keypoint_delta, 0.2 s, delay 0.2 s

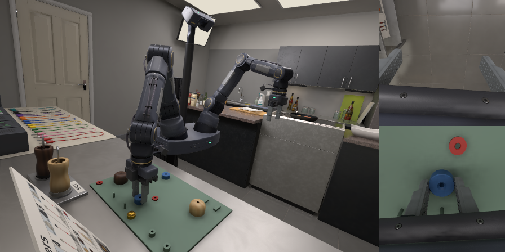R -123 400 549, 0 100 0, 78 0 -63, 35. L 462 152 964, 0 100 0, 71 0 71, 110. Base. Camera 1291, 3 25 97, 99 -11 0

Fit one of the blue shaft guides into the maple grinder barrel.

R462456500507500493493500507 L500500500500500500500500500 B500500500
